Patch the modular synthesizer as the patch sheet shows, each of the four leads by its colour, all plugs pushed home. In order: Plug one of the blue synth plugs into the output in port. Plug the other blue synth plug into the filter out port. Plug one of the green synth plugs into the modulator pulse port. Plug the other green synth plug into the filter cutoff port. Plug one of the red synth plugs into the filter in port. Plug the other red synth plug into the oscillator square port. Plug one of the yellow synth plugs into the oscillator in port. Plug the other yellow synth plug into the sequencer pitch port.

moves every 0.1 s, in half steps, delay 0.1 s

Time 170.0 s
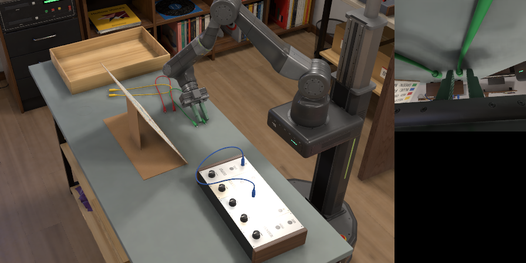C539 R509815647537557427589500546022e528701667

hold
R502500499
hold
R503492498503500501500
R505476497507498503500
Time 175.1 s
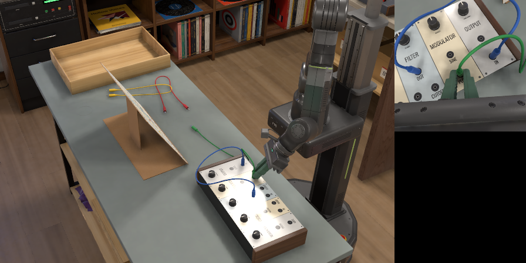C539 R550797550442581498496500600011e600671593

hold
hold
R499514503
R499508503
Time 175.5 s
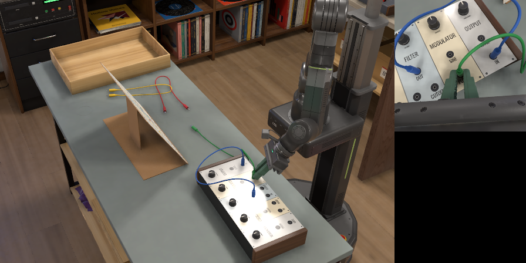C539 R550798550441581498496500600010e600672592

R499502503
R499498503
hold
hold
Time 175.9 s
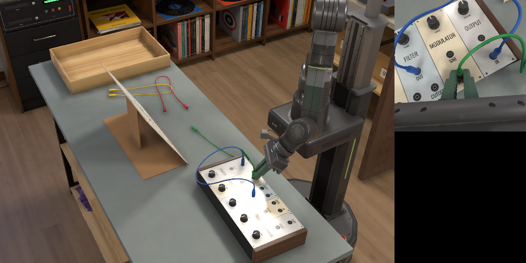C539 R549798550442582498497500600010e600671593

hold
hold
R499498503
R498498504
hold
hold
R499498503
hold
R499498503500500500500
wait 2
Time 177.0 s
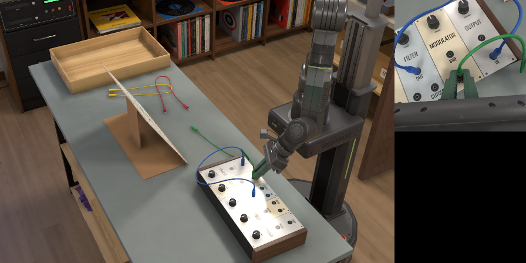C539 R549797550443582498496500600010e600671594

hold
hold
hold
R499498503500500500511
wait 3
R503496501
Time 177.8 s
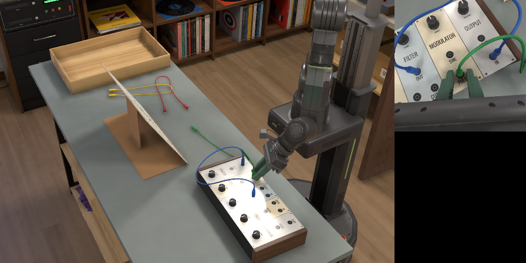C539 R549797550443582498496500600021e600671594

R511484502497498502500
R521466505495494503500
R533446509495486503500
R537434519500474507500
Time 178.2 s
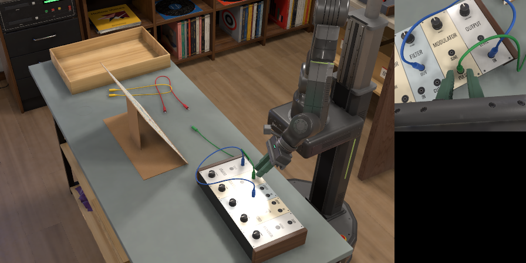C539 R552794550442582495494502600021e602669597

R529426546516458513500
R515430575532446519500
R491448598545446520500
R470468610555450521500
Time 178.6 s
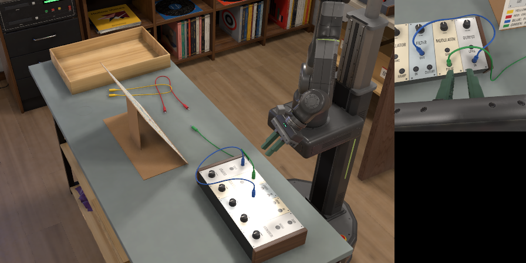C539 R558777562437576486461484591021e609660618

R460484612560456517500
R457490614563462515500
R452494615567466513500
R448498613568470507500
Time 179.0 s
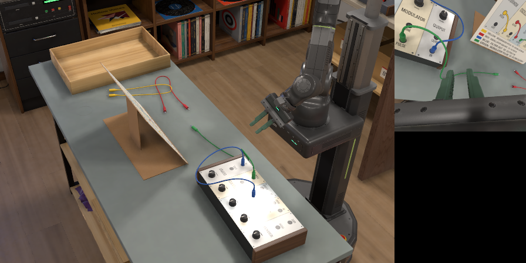C539 R549774587431572498440444557021e610657633

R443504604569476502500
R439510595568482497500
R432520582566486491500
R425528568566486487500
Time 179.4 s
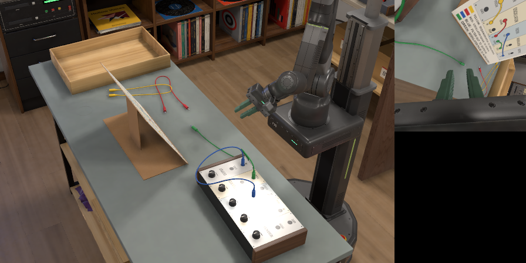C539 R537775608429567521433426511021e606657634

R418538553564484481500
R417548542565480475500
R422558534565476471500
R429566531562474467500
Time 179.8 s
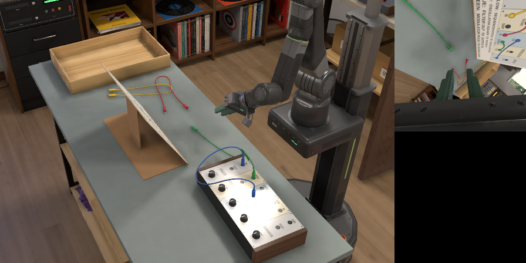C539 R520784619435563543424444467021e587663620

R442574532559472462500
R456578532555474460500
R472566526540480470500
R485550517525488480500
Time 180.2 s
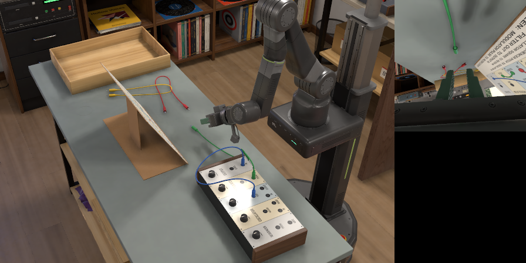C539 R509798625442559556423482439021e564676608

R495534513514494488500
R497522509507498493500
R499510506504498495500
hold
